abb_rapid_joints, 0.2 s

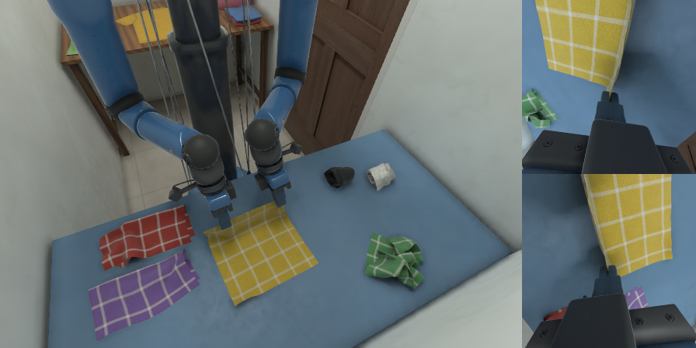R joints -30 -14 118 -6 -87 -66, 377 -69 825, 31 6 -95, 95 9 31, 2. L joints -36 -14 117 -18 -95 -50, 358 97 821, 29 17 -94, -95 -10 -31, 2. Torso joints 692. Base. Camera 694 -95 1444, -57 22 -79, 33 94 2
T_ROB_R: MoveAbsJ [-30.2,-14.1,118.4,-5.7,-86.9,-66.3], vmax, fine, tool0;
T_ROB_R: g_MoveTo 1.7;
T_ROB_L: MoveAbsJ [-36.2,-14.2,117.3,-18.0,-94.7,-49.5], vmax, fine, tool0;
T_ROB_L: g_MoveTo 1.8;
Set_torso [691.8];
Set_base [0.0,0.0,0.0];

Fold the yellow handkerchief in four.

T_ROB_R: MoveAbsJ [-27.6,-8.9,117.0,-3.3,-94.3,-69.3], vmax, fine, tool0;
T_ROB_R: g_MoveTo 0.0;
T_ROB_L: MoveAbsJ [-32.1,-9.8,116.7,-15.3,-100.6,-54.2], vmax, fine, tool0;
T_ROB_L: g_MoveTo 0.0;
Set_base [0.0,-0.1,0.0];
